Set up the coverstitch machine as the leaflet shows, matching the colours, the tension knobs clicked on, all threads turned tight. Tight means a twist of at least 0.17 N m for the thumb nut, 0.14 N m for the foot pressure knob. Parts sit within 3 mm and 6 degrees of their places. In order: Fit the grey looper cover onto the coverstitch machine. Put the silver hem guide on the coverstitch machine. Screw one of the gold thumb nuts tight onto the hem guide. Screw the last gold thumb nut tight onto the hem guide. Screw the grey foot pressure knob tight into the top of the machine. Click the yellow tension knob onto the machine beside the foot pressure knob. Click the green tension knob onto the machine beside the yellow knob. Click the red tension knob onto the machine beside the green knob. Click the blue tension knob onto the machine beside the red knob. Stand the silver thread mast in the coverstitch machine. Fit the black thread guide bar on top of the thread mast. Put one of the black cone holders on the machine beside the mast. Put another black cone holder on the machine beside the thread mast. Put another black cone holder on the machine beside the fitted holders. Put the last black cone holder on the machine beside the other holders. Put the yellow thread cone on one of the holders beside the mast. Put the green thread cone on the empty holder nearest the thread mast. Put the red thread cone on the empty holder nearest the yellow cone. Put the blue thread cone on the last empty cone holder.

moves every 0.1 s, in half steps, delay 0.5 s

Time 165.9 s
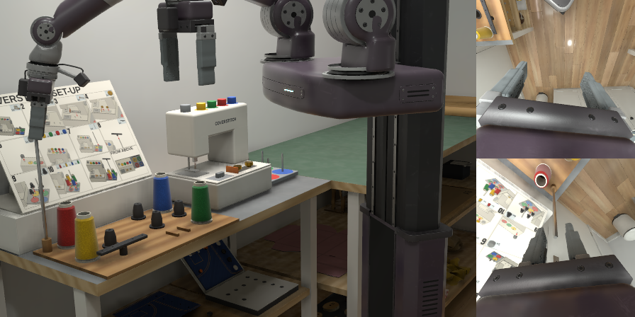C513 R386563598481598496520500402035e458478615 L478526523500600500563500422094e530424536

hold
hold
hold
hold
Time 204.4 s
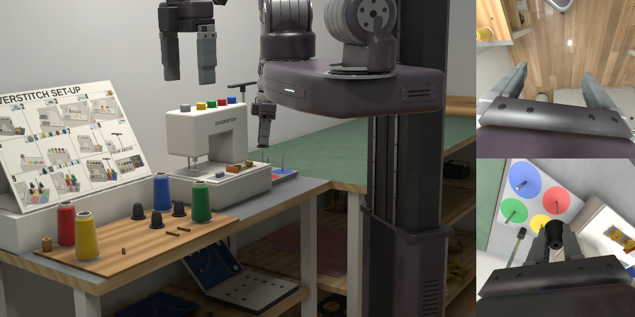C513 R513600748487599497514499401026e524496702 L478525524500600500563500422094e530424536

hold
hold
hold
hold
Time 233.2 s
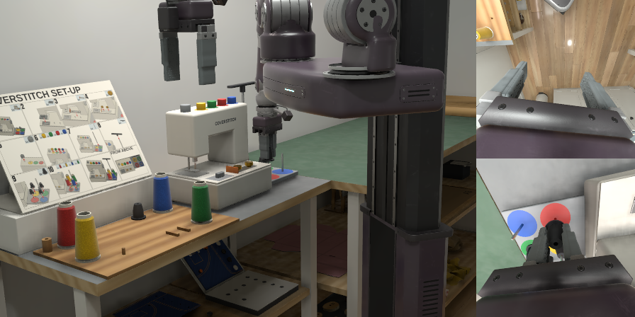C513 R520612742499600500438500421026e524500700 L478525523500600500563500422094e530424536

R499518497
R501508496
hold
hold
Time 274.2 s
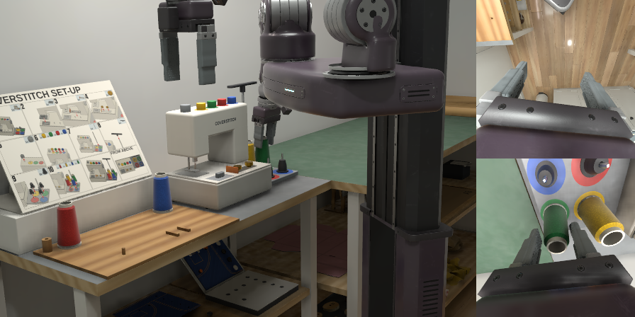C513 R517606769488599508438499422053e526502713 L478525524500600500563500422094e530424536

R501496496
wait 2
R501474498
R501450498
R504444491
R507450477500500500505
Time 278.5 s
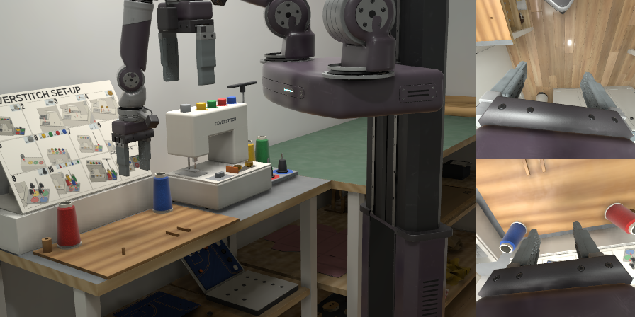C513 R428593630495600505438501422058e455471628 L478526523500600500563500422094e530424536

R435522451
R459526467
R480520484
R494508493
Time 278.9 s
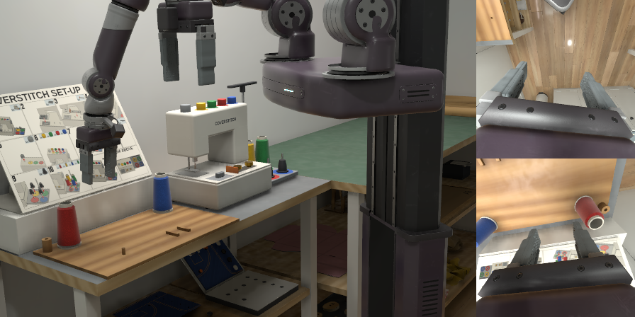C513 R409593616490599509438501422058e453481618 L478526523500600500563500422094e530424536

hold
hold
hold
hold
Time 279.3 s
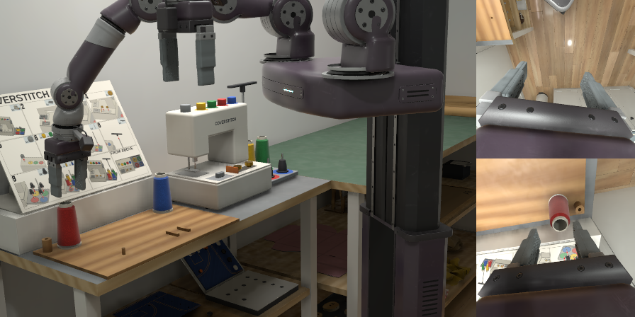C513 R396598607490599509438501421058e451493614 L477526523500600500563500422094e530424536

R501500503
hold
hold
R504500501
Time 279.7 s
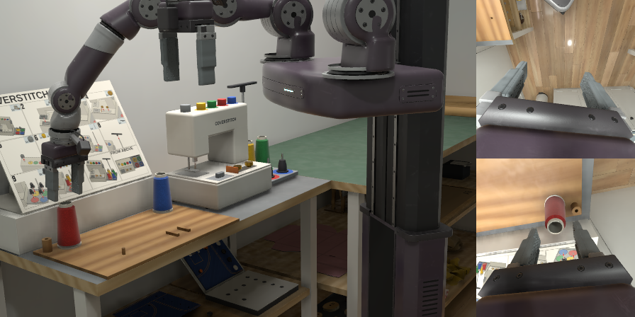C513 R396599606489599508439500421058e451494614 L478526523500600500563500422094e530424536

R504506501
R502516501499502502500
R503524499
R503530499
R502532501
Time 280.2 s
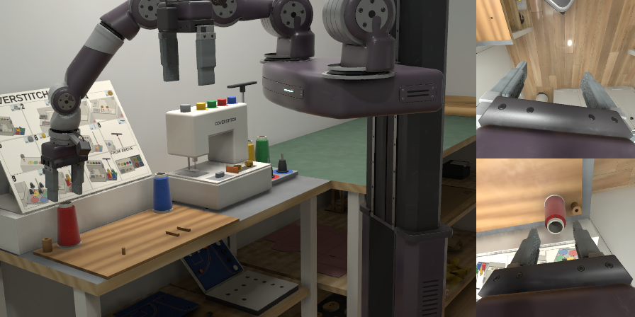C513 R396599607489599508439500421058e451494614 L478526523500600500563500422094e530424536

R502530501
R502520501
R503510499
hold
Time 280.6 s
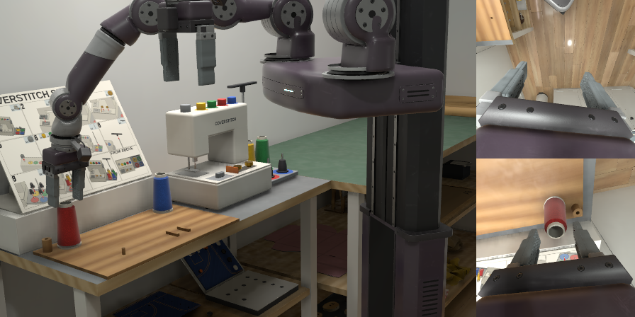C513 R396604607489599508438499422058e451498614 L478526523500600500563500422094e530424536

R504500501
R504498501500500500478
R502498501
hold
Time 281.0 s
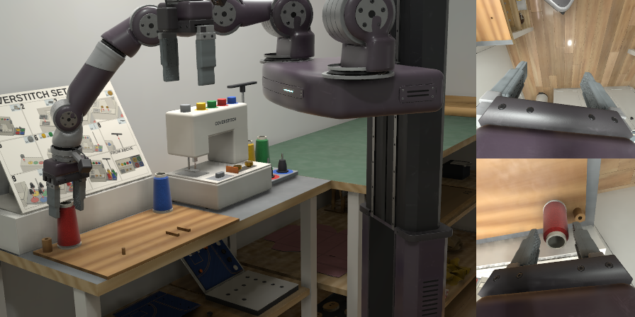C513 R396609607489599508438499422058e451504614 L478526523500600500563500422094e530424536

hold
hold
R502498501500500500493
R502498501500500500504
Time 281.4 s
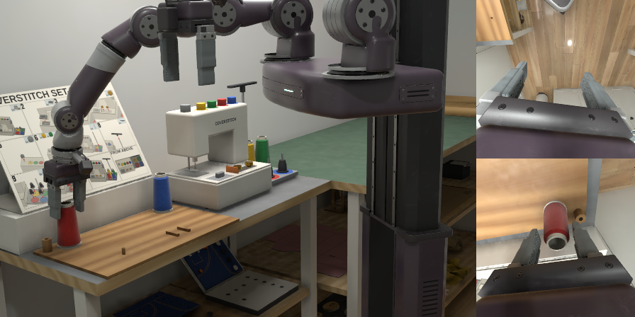C513 R396609607489599508438499422042e451504614 L478526523500600500563500422094e530424536

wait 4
R507480503
R512464509
R528456522
R546456537500498500500
R565460553500496500500
R580464565499494497500
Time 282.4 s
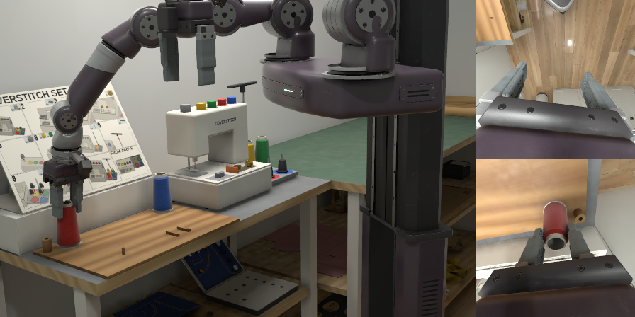C513 R397608607489599508438500422042e451502614 L478526523500600500563500422094e530424536

R587470570497494492500
R587474570495494490500
R587476570495494490500
R587476570495494490500
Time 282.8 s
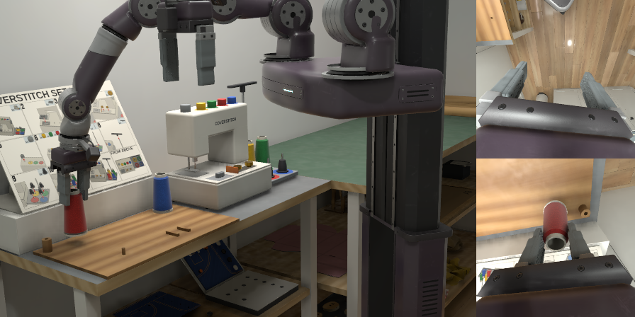C513 R403601612488599508439499421042e452486618 L478526523500600500563500422094e530424536

R590476571495494490500
R590476571497494492500
R589476571497494492500
R586476572498494495500
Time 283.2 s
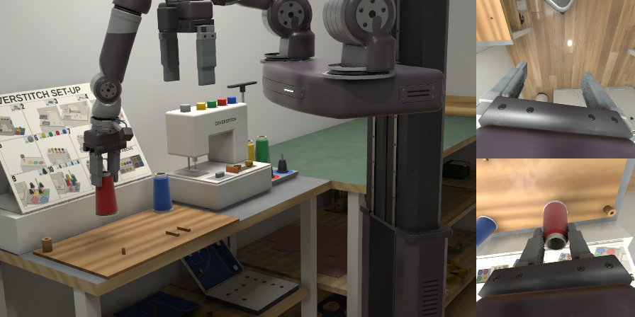C513 R420595627492600504442499418042e455473628 L478526523500600500563500422094e530424536

R588476572500494496500
R586476572501494498500
R584478571501494498500e561478564 Le496500499
R583480573500492500500e580484561 Le496500499
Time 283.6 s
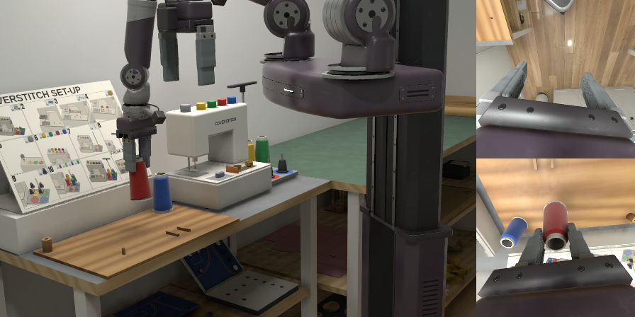C513 R439590641497600501446499416042e459465641 L478526523500600500563500422094e530424536

R582480577500494500500e587486559 Le497500501
R579482580499494497500e585488556 Le498500499
R573486584499494497500e582494555
R569488587500494500500e582496555 Le502502501
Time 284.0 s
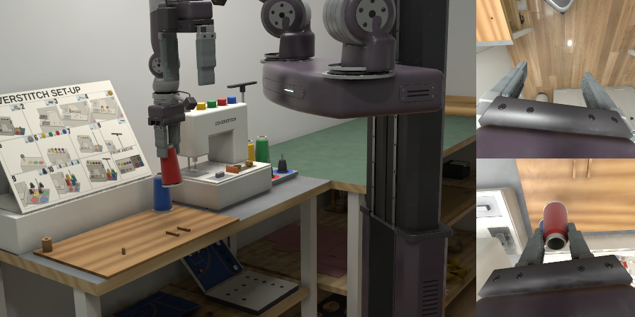C513 R457586657499600500450500413042e468459655 L478526523500600500563500422094e530424536

R573492588500494500500e569498559
R573494588500494500500e568500556 Le500496500
R573496588500494500500
R573498588503494499500
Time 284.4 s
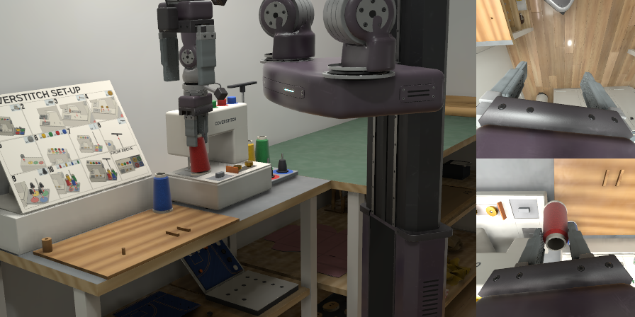C513 R473582673499600500454500411042e485456667 L478526523500600500563500422094e530424536

R573500588503494499500
R573502590503494499500
R570504591504494501500
R568508590504494506500
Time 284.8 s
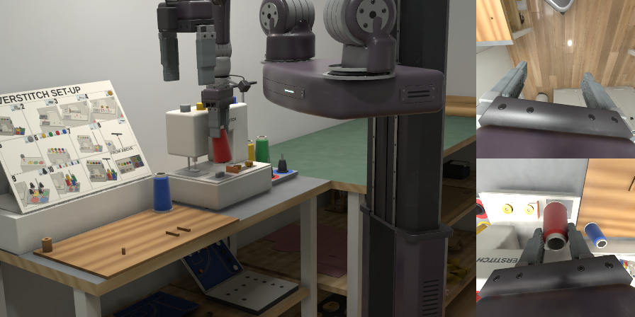C513 R488581691498600499458499409042e501456679 L478525523500600500563500422094e530424536

R565510593506494511500
R560512596507494516500
R550516594508494514500
R538522590505494508500
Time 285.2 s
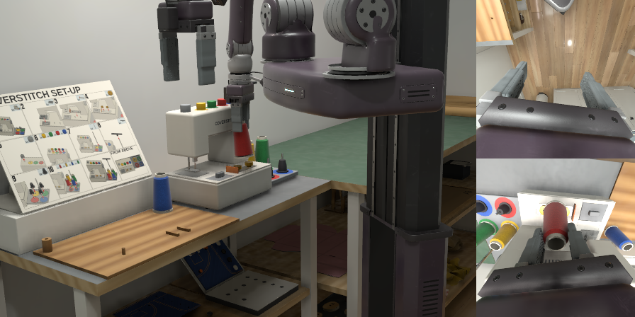C513 R503581710498600500462499407042e513459688 L478525524500600500563500422094e530424536

R525528568505498504500
R515528540504500501500
R507516516
R503504503
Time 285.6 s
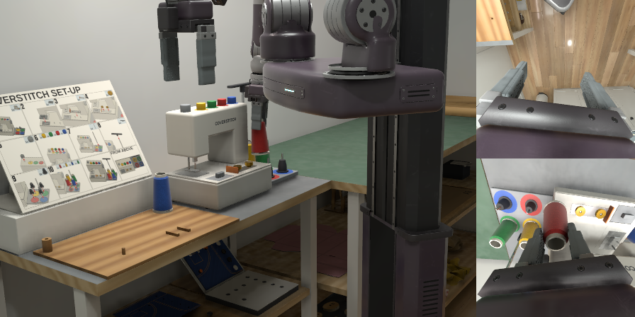C513 R516585732488599503467499405042e526467696 L478525524500600500563500422094e530424536

hold
hold
hold
hold
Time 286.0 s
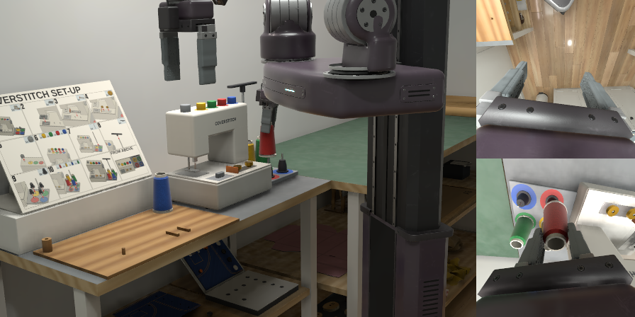C513 R520590742486599504468499405042e529475701 L478525524500600500563500422094e530424536

R500510500
R498522499
R499534497
R501542498503500499500
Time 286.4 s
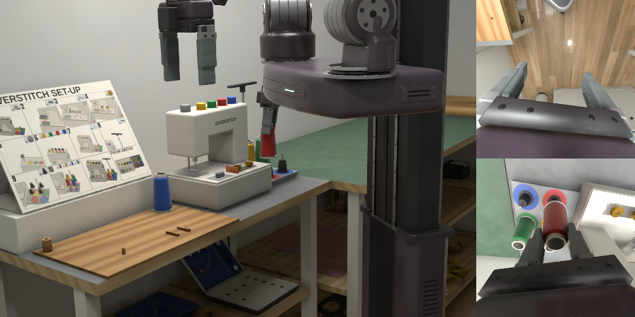C513 R520590742486599505468500405042e529475701 L478525523500600500563500422094e530424536

R501548498
R501544498
R501534498
R501522496
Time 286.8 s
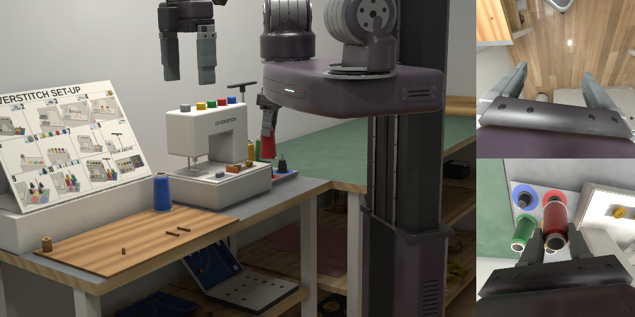C513 R520595742486599504468500405042e529479702 L478525524500600500563500422094e530424536

hold
R501500498
hold
hold
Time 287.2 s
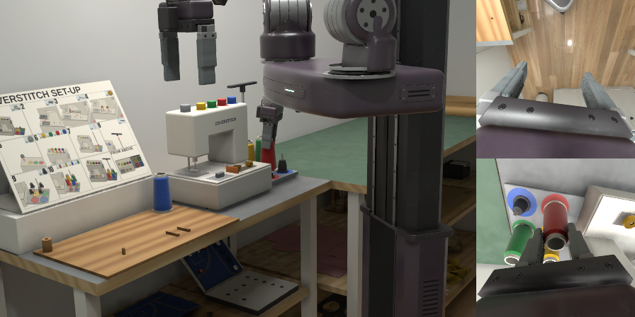C513 R520604742487599505468501405042e528487704 L478525524500600500563500422094e530424536

R499500497500500500511
hold
hold
hold
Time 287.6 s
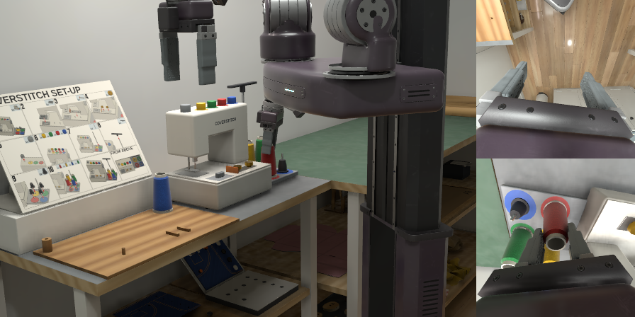C513 R520606742487599505468501405042e528489704 L478525523500600500563500422094e530424536

hold
hold
hold
hold
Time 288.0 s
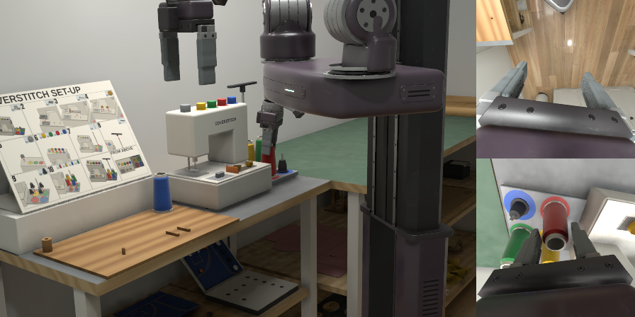C513 R520606742487599505468501405053e528489704 L478525524500600500563500422094e530424536

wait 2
R501474496
R500452496
R501444492
R501450481498500499505
R500460461499502497500
R498468439498502495500
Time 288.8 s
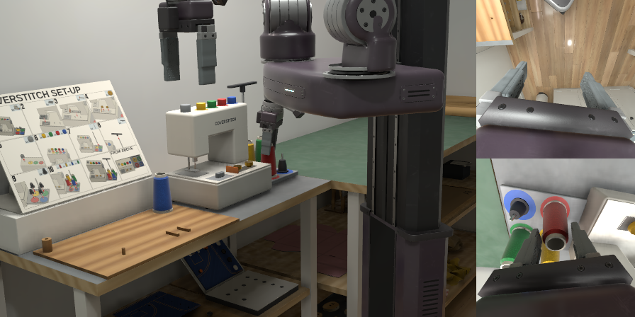C513 R520603742487599505468501405053e528487704 L478525524500600500563500422094e530424536

R490478415494506487500
R482486401492508482500
R469492398493508484500
R456496402493508491500
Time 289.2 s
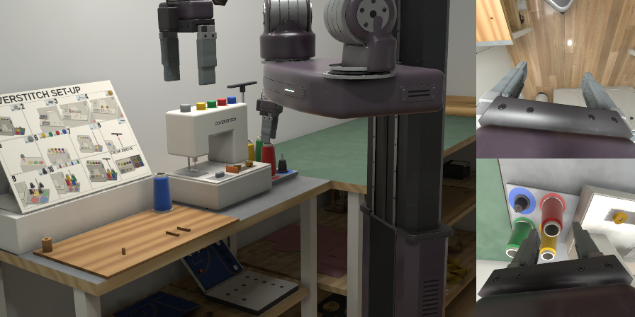C513 R520593736488599505467501405058e528477700 L478525524500600500563500422094e530424536

R447500405495510496500
R443502408498510499500
R440502411500508500500
R439500412498508499500
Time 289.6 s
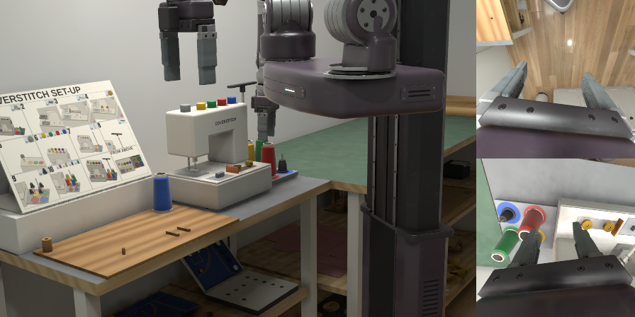C513 R516591719498600502463501407058e521468695 L478525523500600500563500422094e530424536

R438500416498510499500
R435500417499510502500
R434500417499508502500
R433498418499508502500
